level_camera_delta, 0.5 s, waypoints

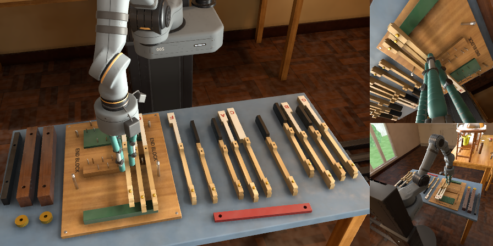R -161 757 675, 0 100 -3, -98 0 -20, 20. Base. Camera 840, 0 67 74, 100 0 0

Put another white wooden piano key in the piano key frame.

R500513500500500500492
